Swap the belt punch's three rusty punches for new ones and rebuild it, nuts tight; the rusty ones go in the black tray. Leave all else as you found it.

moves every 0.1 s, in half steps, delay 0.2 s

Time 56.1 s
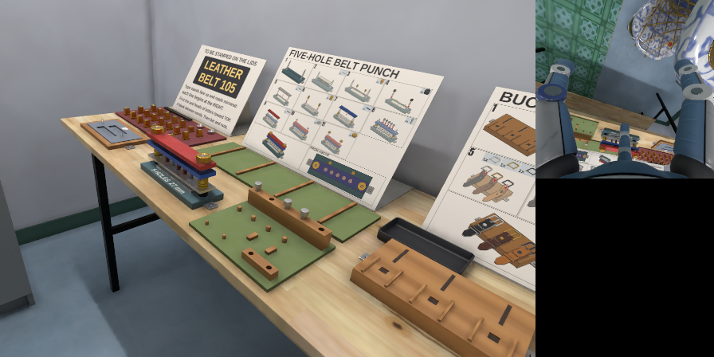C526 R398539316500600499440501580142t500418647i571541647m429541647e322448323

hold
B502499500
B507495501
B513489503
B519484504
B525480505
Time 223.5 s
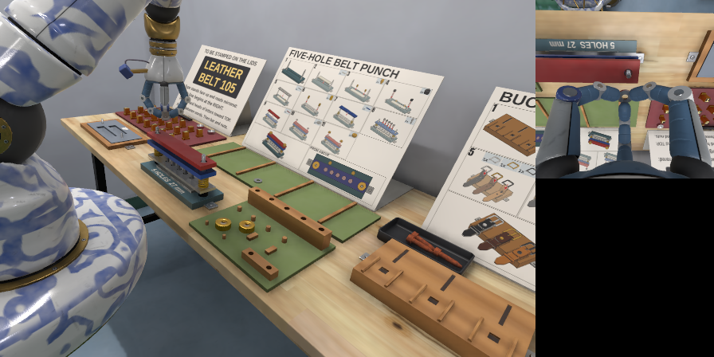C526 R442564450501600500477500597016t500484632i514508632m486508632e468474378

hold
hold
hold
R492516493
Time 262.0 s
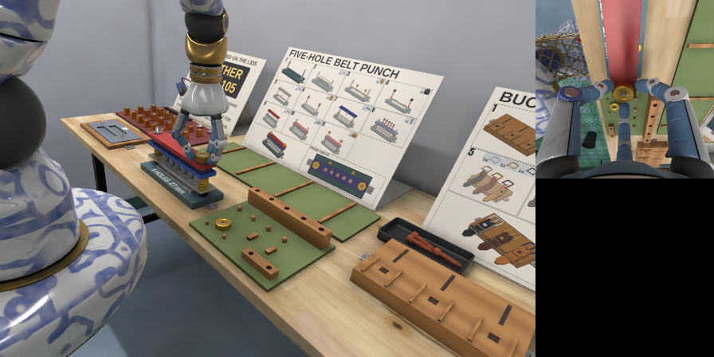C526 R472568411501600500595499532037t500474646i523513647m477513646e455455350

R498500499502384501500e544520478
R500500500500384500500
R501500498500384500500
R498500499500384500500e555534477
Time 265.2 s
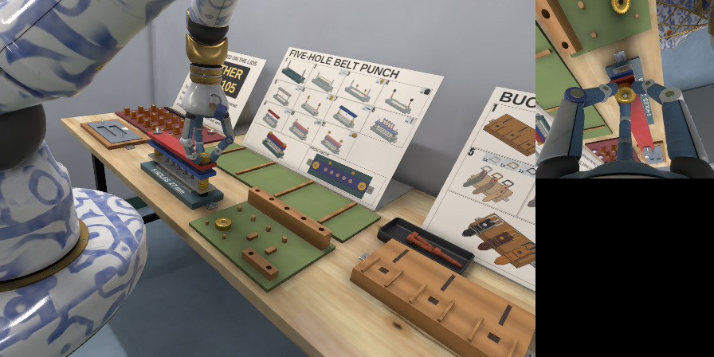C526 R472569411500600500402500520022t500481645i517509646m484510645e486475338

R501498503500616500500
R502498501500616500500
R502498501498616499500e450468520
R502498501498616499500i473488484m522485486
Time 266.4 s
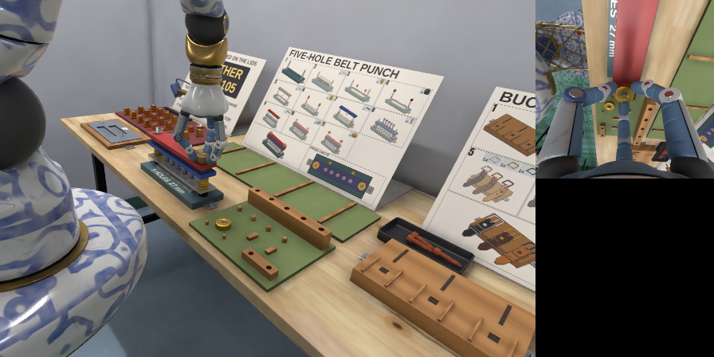C526 R472569411500600500597500524023t500480645i516509646m483508646e454455350

R502498501500616500500
R502498501500616500500
R502498501500616500500i477488485m525488484e487498506
R502498501500618500500
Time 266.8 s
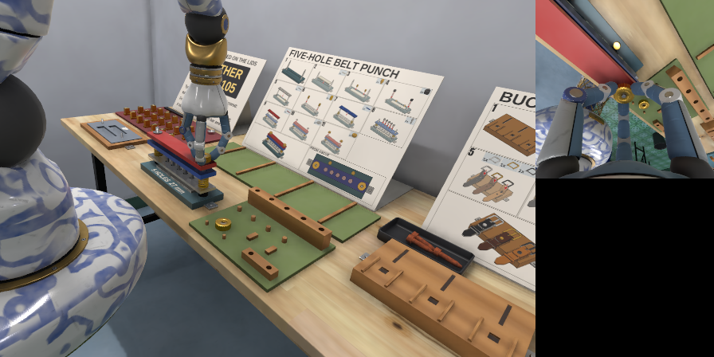C526 R472569411500600500580500439023t500480645i515509645m482508646e450453353

R502498501500608500500
R501498503500566500500
R501498503500522500500
hold
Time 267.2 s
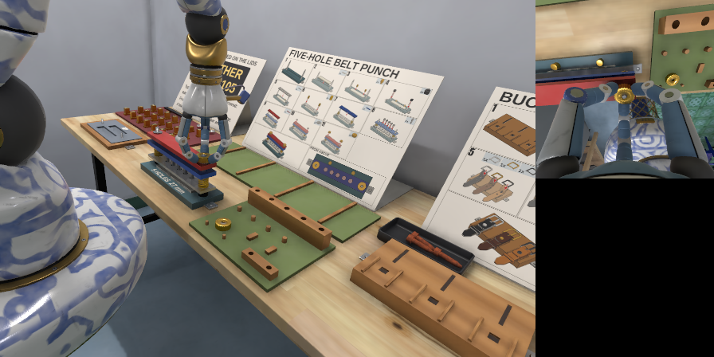C526 R472569411500600500505500400023t500481645i515510645m482509646e446453354

R502498501t500517491i477486485m526486483
Rt500513494i482489490m520489489
Rt500505498i493496497m507496497
Rt500499500i500501500m499500500
Rt500499500i501501500m499501500
Rt500498500i501501500m499500500
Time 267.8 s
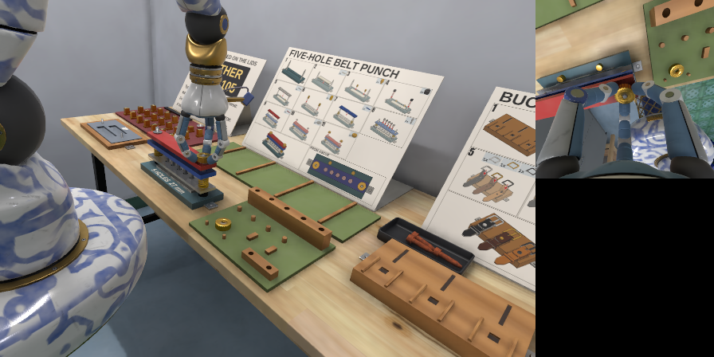C526 R472569411500600500494500400024t500481645i516511646m481511646e446453355

Rt500498500i502500500m499500500
Rt500495500i505502500m497502500
Rt500495500i506502500
Rt500495501m497502500
Rm499501500
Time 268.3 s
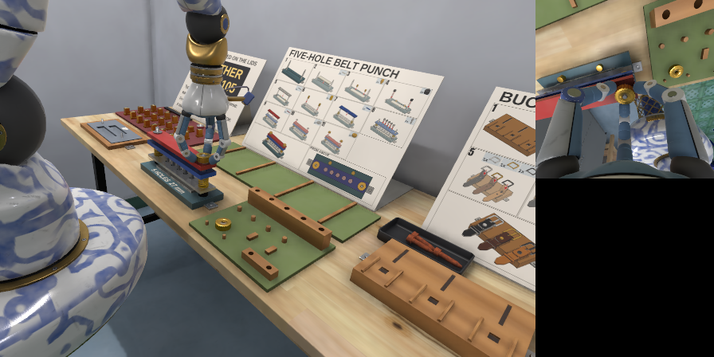C526 R472569411500600500495500400032t500477646i520513646m477513647e446453355

Rt500498501
Ri501500500
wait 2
R500482500
R501466498500494500500
R506468489500460500500
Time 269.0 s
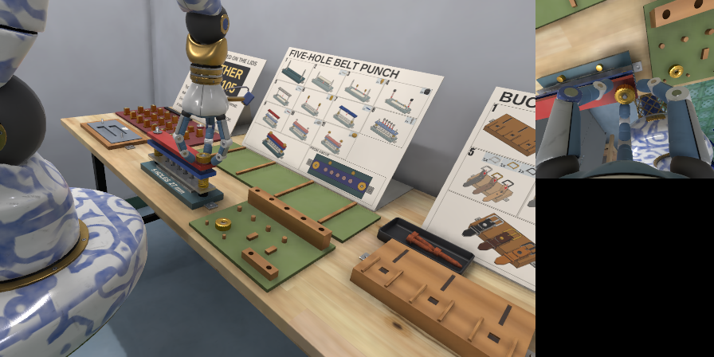C526 R472569411500600500495500400039t500473647i524514646m476514647e446453355

R511476483500422500500
R516486474500402500500
R517494470498394499500
R518498468498392499500
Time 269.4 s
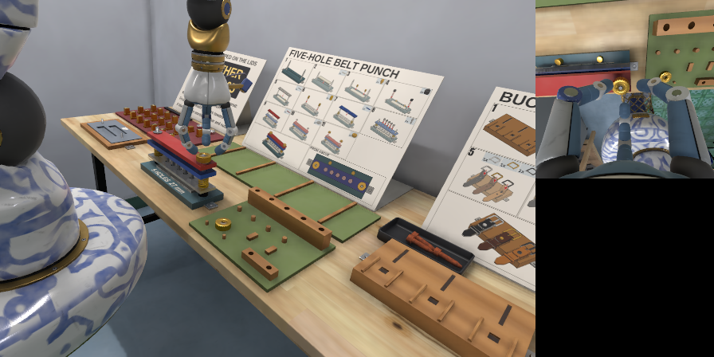C526 R473562409500600501526500403039t500473647i524514646m476514647e442451351

R517498470500392500500
R518500468500392500500
R518502468500392500500e502498484
R520502469500392500500e504500484
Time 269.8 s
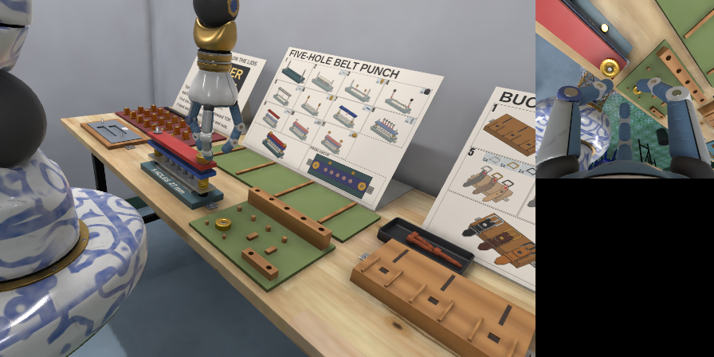C526 R477561402500600500588500453039t500473647i524514646m476514647e440450347

R520504469500392500500e500500487
R517508470498392499500e503500491
R515512471499394497500e510500491
R515518476501392498500e517502489
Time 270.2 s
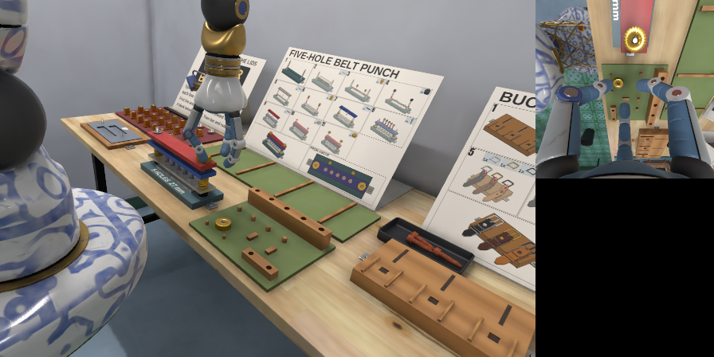C526 R481562395500600500594500534039t500473647i524514646m476514647e440450344

R513524477500392500500
R511528481500392500500
R507530486500392500500
R506532489499394497500
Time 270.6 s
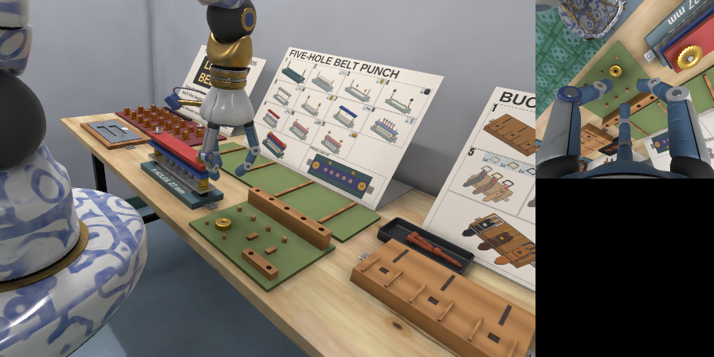C526 R484566389500600500538500592039t500473647i524514646m476514647e444451342

R503534491499392497500
R502534494500392500500e552520480
R501534496500398500500e556522480
R501536498500422500500
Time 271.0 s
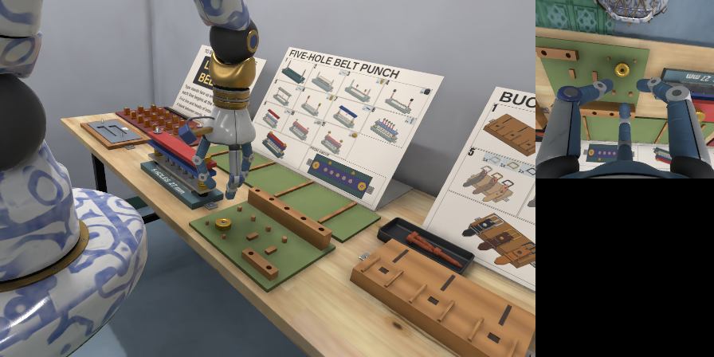C526 R486573387500600500457500590039t500473647i524514646m476514647e453453339

R498536499500452500500
R500522500501478498500
R500506500501494498500
hold
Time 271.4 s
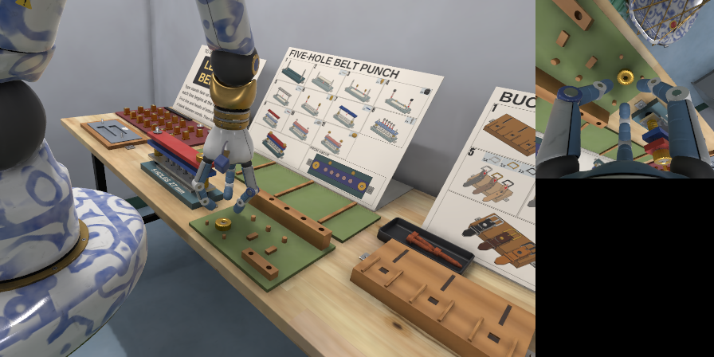C526 R486582386499600500414500550039t500472647i524514646m476514647e465458337

hold
R498522493
R497542486
R499538491
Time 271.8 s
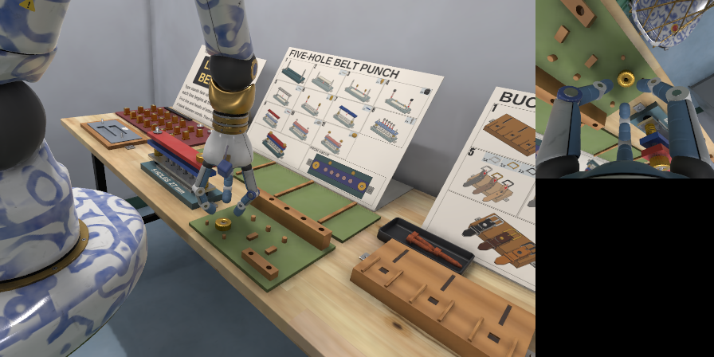C526 R486582386500600500412500548039t500472647i524514646m476514647e465458337

R499524497
R498512499
R500504500
hold
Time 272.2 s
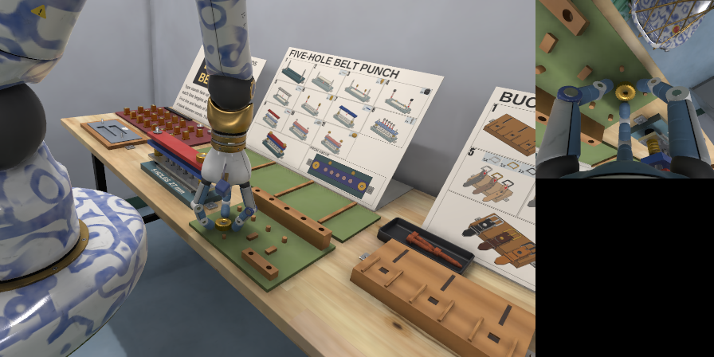C526 R485591384500600500412500548039t500472647i524514646m476514647e470462340

Rt500503500i498499500m503498500
Rt500505500i497498500m504497500
Rt500505500m504497500
Rt500505500i497498500m505497500
Rt500505500i496498500m505498500
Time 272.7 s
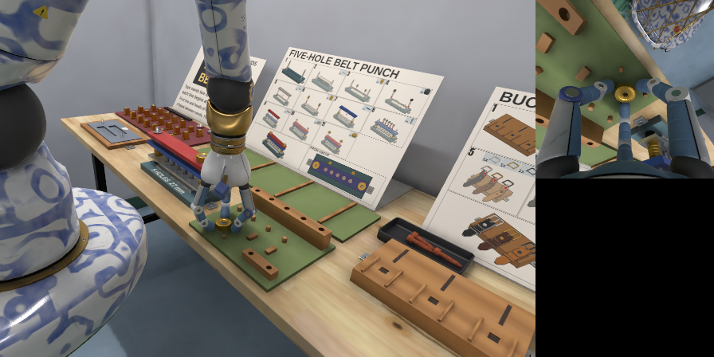C526 R485591384500600500412500548035t500475647i523513646m478513647e470462340

Rt500505500m505498500
Rt500501500i496498500m501500500
Rt500504499i497498499m505497498
Rt500511495i488492494m514492493
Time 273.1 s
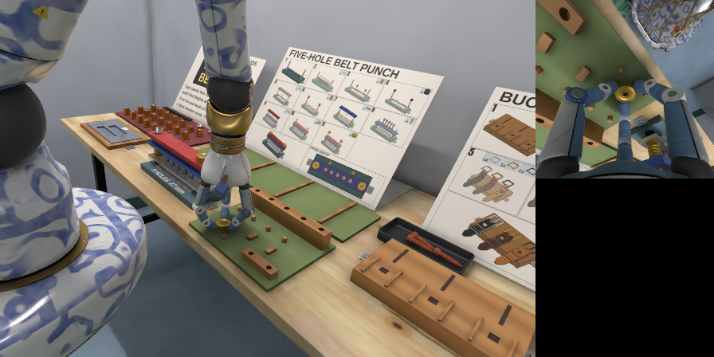C526 R485591384500600500412500548026t500480647i519512647m481511647e470462340

Rt500518491i480488488m522487487
Rt500520489i477486485m524485484
Rt500519490i477487486m523486485
hold
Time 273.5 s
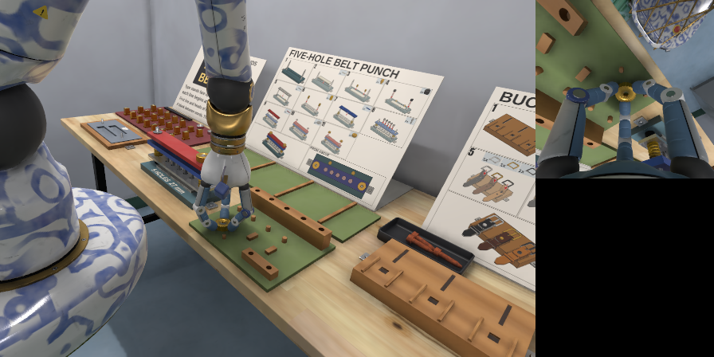C526 R485591384500600500412500548023t500482646i518510646m483510646e470462340

hold
R500486500
R500468500500498500500
R500446500500490500500
R499426502500474500500
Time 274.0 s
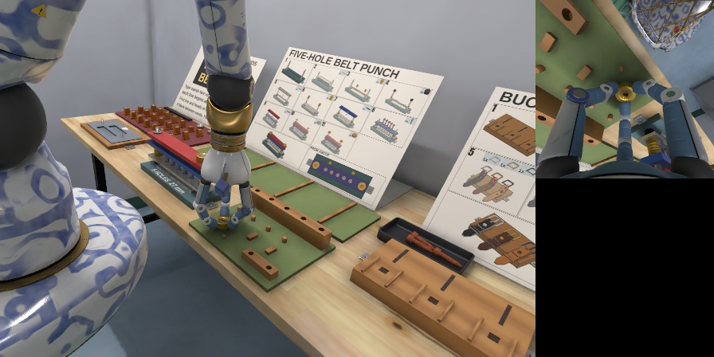C526 R485589384500600500412500548023t500482646i518510646m483510646e469461340

R492404510500444500500
R480392525499418502500e443478456
R456412550499406502500
R437442575501402503500
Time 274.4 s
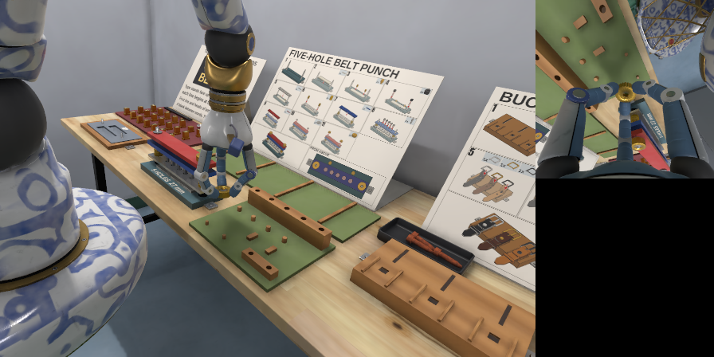C526 R484570386501600500402501518023t500482646i518510646m483510646e457455333

R423472591501400503500
R419492596499402502500
R416500597499402502500
R416502597501402503500
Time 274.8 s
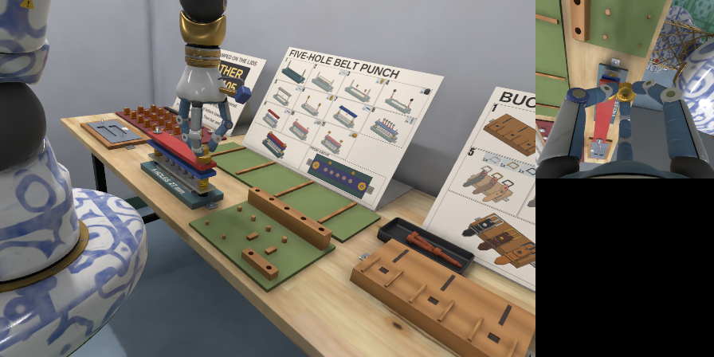C526 R468559406501600499421500439023t500482646i518510646m483510646e462457336

R416502597501402503500
R415500599502402501500
R417500595504404501500
R423502589503412503500
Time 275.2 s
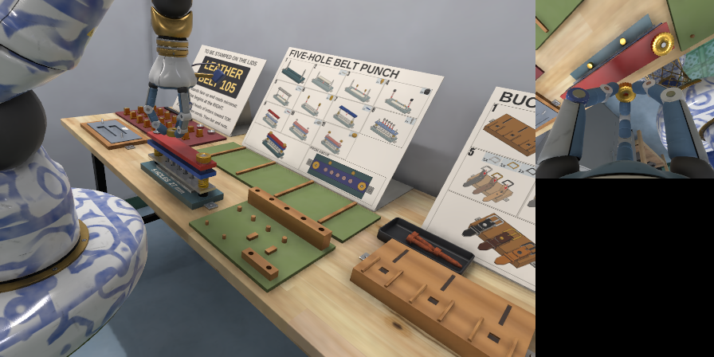C526 R452560425501600499475499403023t500482646i518510646m483510646e472464351

R441504570502432501500
R457506548502454501500
R477504523504476501500i477488487m522485486
R495504507
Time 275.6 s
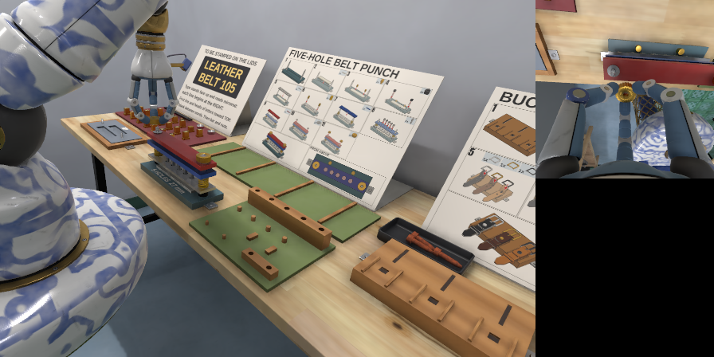C526 R436560443500600499536499407023t500482646i518510646m483510646e474477376

R500504500502498501500
R500502500
hold
hold
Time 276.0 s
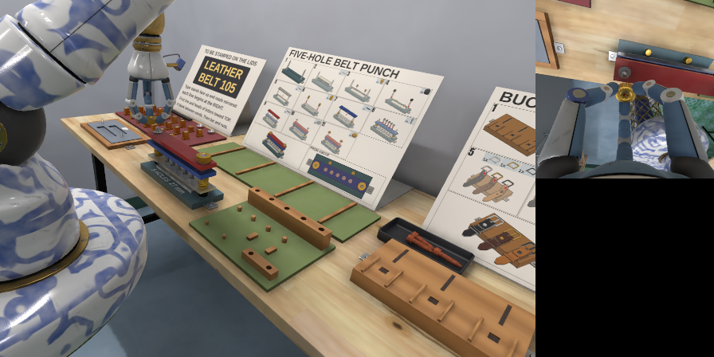C526 R435561444500600500540500408023t500482646i517511646m483510646e474478377

R508510513
R516522527
R512520521
R504514506
hold
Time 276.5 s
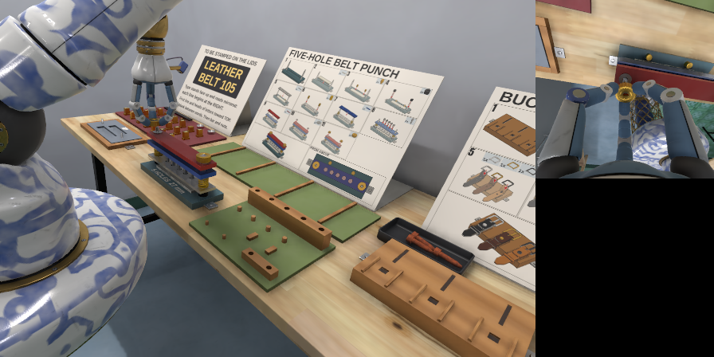C526 R437564447500600500540500408023t500482646i517511646m483509646e475480379

hold
hold
R501506498t500520490i476486485m525485484
R503510499500508500500t500520489
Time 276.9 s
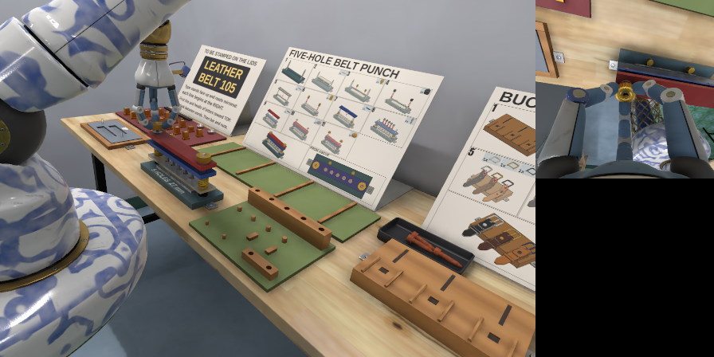C526 R437566448500600500540500408023t500482646i517511646m483509646e475481380

R503506499500550500500m526485483
R501502498498594499500
R501502498498614499500
R503500499500618500500
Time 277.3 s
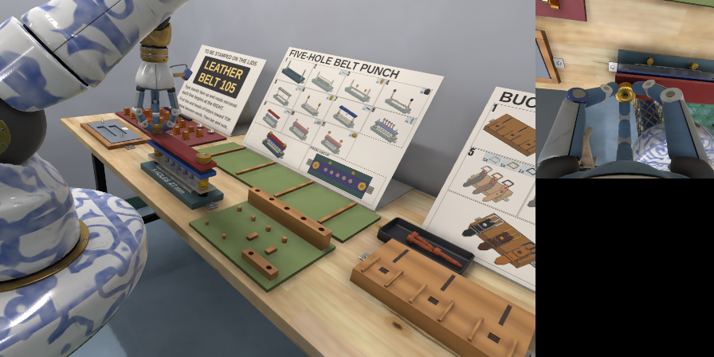C526 R438567448500600500524500403022t500482646i517510646m483510646e474480380

R501500498500618500500
R501500498498618499500
R501500498498618499500e466478500
R501500498498616499500
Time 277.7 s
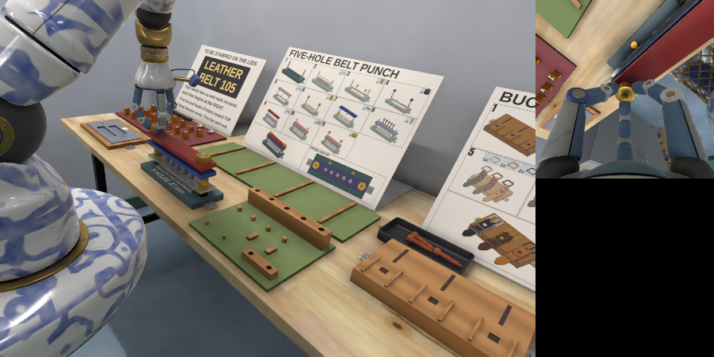C526 R438567448500600501440500420022t500482646i517510646m483510646e465472379

R501500498500616500500
R500500500500618500500
R500500500500616500500
R500500500498616499500
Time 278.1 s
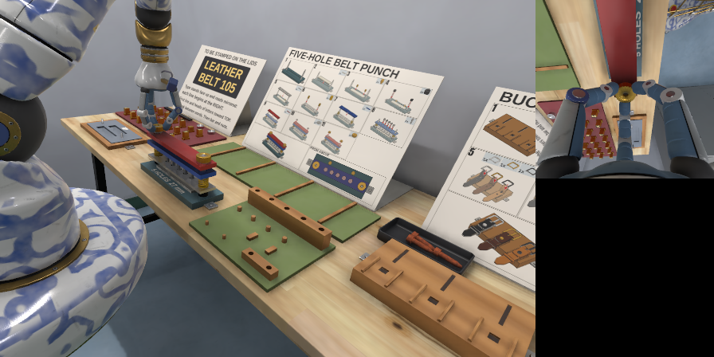C526 R438567448500600500400500497022t500482646i517510646m483510646e457467378

R499500502498616499500
R499500502500616500500
R501500503500616500500i475487484m524484484
R501500503500616500500
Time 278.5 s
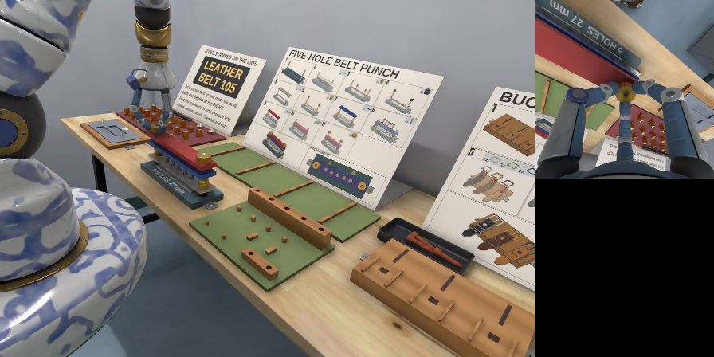C526 R438567448500600500436501577022t500482646i518510646m484510646e449464379

R501500503500616500500
R501500503500616500500
R501500503500616500500
R501500503500616500500e481496500
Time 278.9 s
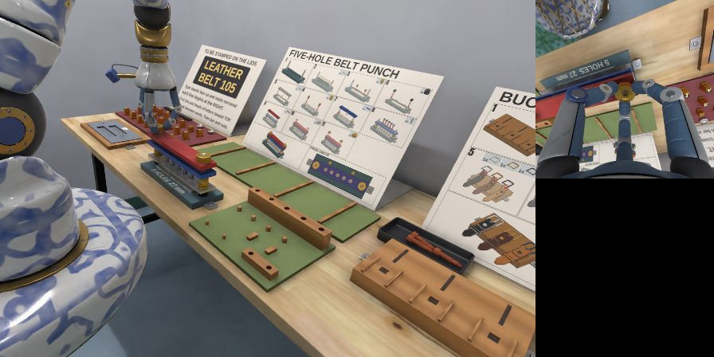C526 R438567447500600500520500598022t500481646i518509645m483509646e442462379

R501500503500618500500
R503498503501616498500
R503498503501616498500
R503500503500616500500i476488485
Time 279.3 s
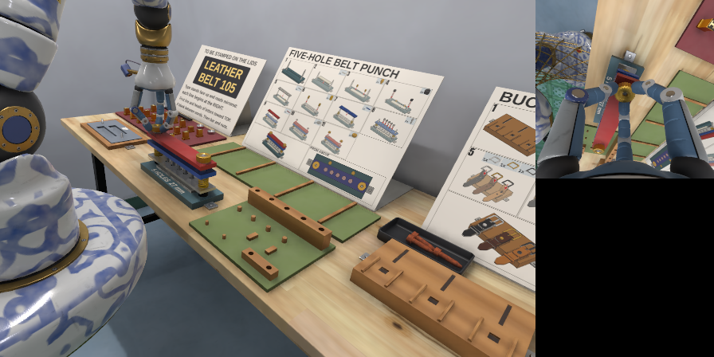C526 R437567447500600499589501545022t500481646i517509645m483509646e437461379

R504498501500616500500
R504498501501618498500t500517492i482491490m520489489
R504500501501616498500t500506498i494496497m507496497
R504500501500598500500t500499500i501500500m501500500
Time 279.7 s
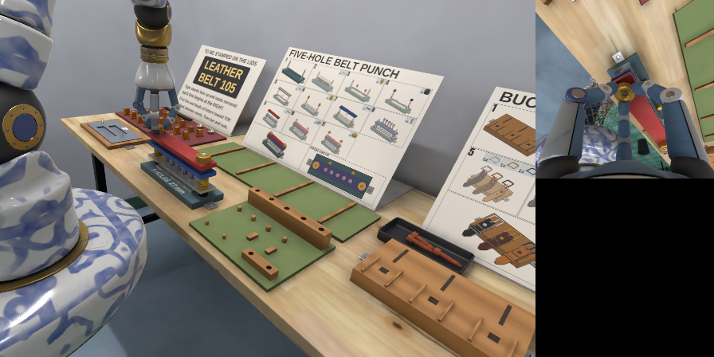C526 R437567448500600500591500459022t500481646i517510645m482508646e432460380

R504500501500516500500t500498500m499500500
R502500501501428498500t500498500i502500500m499500500
R502500501501390498500t500498500i502501500m500501499
R500500500500382500500t500496500i504502500m499503499
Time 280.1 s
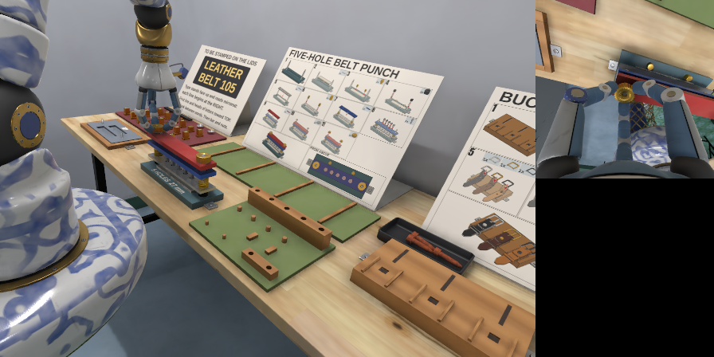C526 R438567448500600500554500416027t500479647i518511646m480509647e428460380

R500500500500382500500i502501500e530502498
R501500498500382500500m499502499
R501500498500384500500i501500500m499501500
R500500500500384500500i501501501
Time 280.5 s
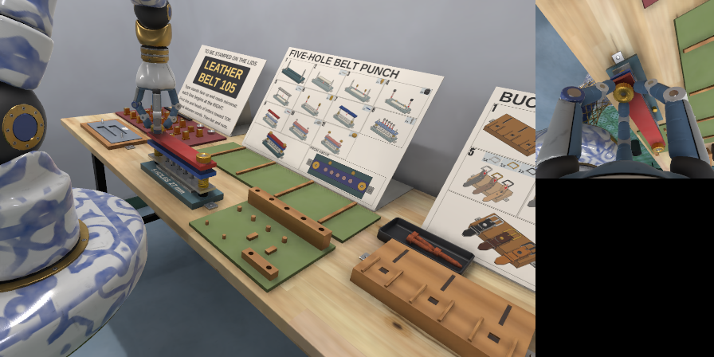C526 R438567448500600500600500499033t500475647i521512646m478511646e435460379

R500500500500384500500i502501501m499501501
R500500500500384500500t500499500
R500500500500384500500
R500500500500384500500i501501500
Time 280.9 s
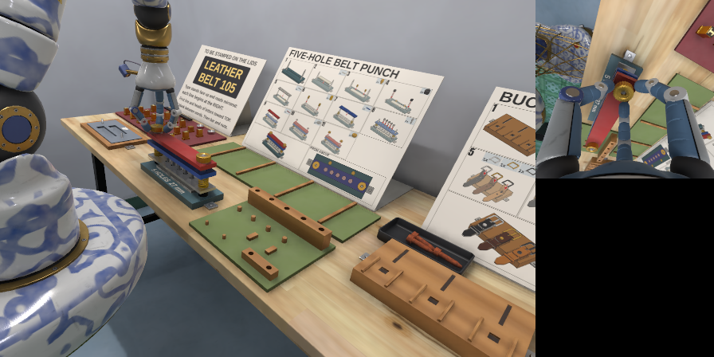C526 R438567448500600500571500570035t500474647i522512646m477512646e439461379

R500500500500384500500
R499500497500384500500
R500500500500384500500e537512498
R500500500500384500500
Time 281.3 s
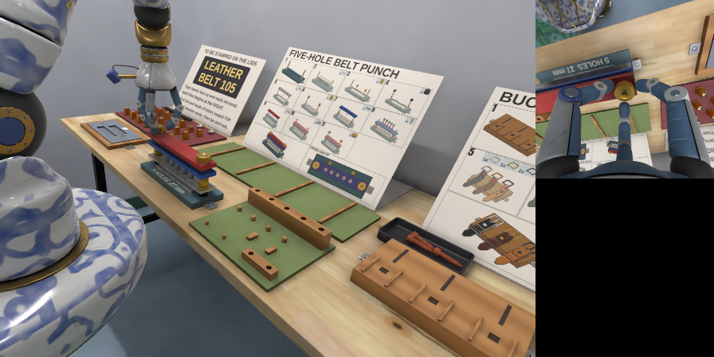C526 R438567448501600500489500599037t500473647i523513646m477513647e444462379

R500500500499384502500
R498500499499384502500
R500500500500384500500
R501500498500384500500
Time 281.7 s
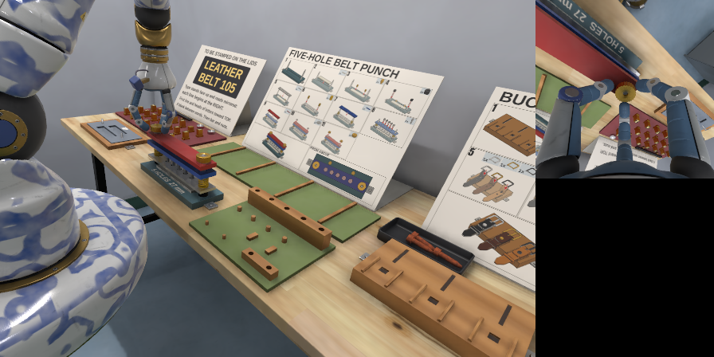C526 R438567448500600500415500553037t500473647i523513646m477513647e452465379

R501500498502384501500
R500500500502384501500
R500500500500386500500
R500500500500386500500t500503500i498499500m503499500e543530505
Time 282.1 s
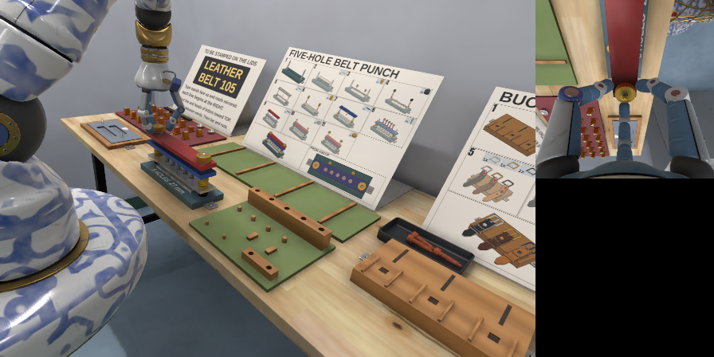C526 R438567448500600500406500467037t500473647i523513646m477513647e460469378

R500500500500384500500t500505500i496498500m505498500
R500500500502384501500t500505500
R498500499502384501500t500505500i496498500m505497500
R501500498500392500500t500505500i496497500m505497500
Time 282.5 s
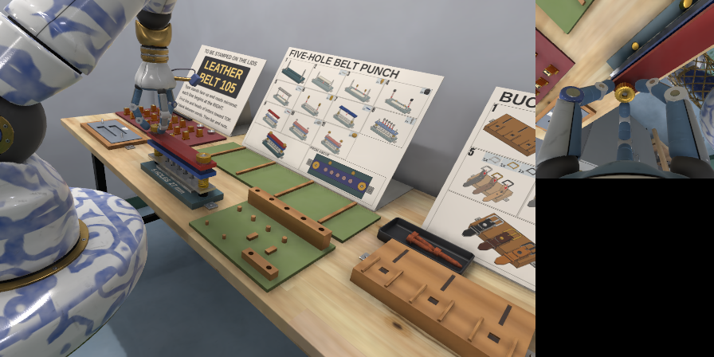C526 R438567448500600500467500406033t500476647i522513646m479512647e469475379

R501500498500434500500t500501500i496497500m501500499
R501500498500478500500t500505498i496497498m507497497
Rt500513494i487492493m517491491
Rt500518491i482490489m521488488
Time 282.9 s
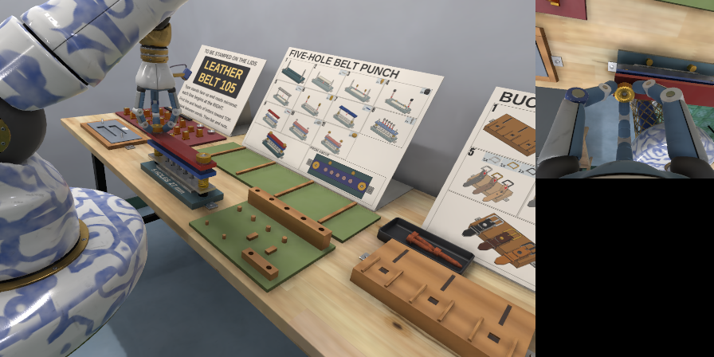C526 R438567448500600500538500407026t500479647i518511647m481510648e475481380

R500500500500508500500t500517492i483490490
R500500500500550500500m519489489
R500498500500596500500
R500498500500614500500t500517492i482490490m520487488e470472495
